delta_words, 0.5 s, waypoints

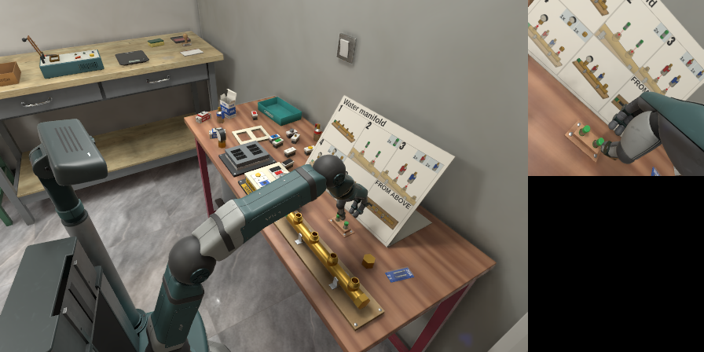R 238 648 638, 0 100 0, 88 0 48, 22, tips 15 28 124, 21 65 125, 4 65 125. Base. Camera 721, 0 62 78, 100 1 0

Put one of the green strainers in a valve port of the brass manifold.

R down 34 tipaway 0 close 1t500501500i500500500m500500499
